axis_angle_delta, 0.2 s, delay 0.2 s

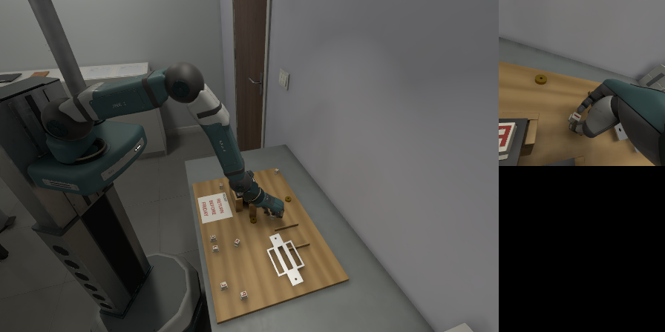R 624 170 42, 1 24 -97, 100 -6 0, 12, tips 15 28 125, 15 66 126, 6 44 74. Base. Camera 667 -475 773, -17 77 -61, 98 22 1

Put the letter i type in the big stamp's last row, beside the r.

position: 0.0 0.0 -0.1; rotation: -0.56 -0.63 -0.53 0.1; gripper: 0.0; thumb: 0.0 0.7 -0.1; index: 0.0 -0.8 -0.1; middle: 0.0 0.0 -0.1
base: 0.0 0.0 0.0
